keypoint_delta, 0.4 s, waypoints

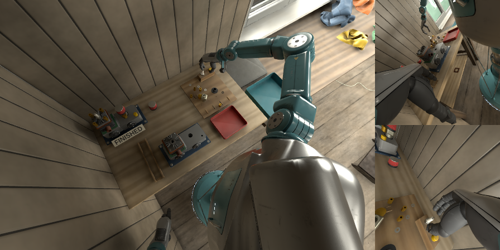R 88 838 652, -4 100 3, -85 -5 53, 34, tips 15 22 124, 23 72 126, 6 71 125. L -104 819 -132, 0 100 0, -4 0 -100, 64, tips 15 7 124, 15 -100 125, 7 -44 75. Base. Camera 993, -3 94 35, 100 3 0

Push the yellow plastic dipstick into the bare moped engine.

R527537566493499499511499509t500500500i500500500m500500500 L500500500500500496500500505t500500500i500499500m500500500 B500500500
